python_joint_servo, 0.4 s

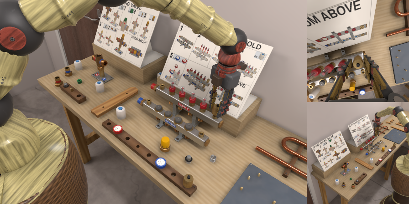R joints 48 37 22 66 0 55 167, 511 -531 160, 0 0 -100, -57 -82 0, 40. Torso joints 312. Base. Camera -201 -558 760, 70 29 -65, 38 -92 0
arm.servo_j([0.837, 0.638, 0.392, 1.143, 0.002, 0.963, 2.915])
arm.gripper.move(0.040)
torso.move(0.312)
base.move(0.000, 0.000, 0.000)

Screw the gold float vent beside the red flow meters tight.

arm.servo_j([0.836, 0.633, 0.395, 1.148, 0.001, 0.956, 2.374])
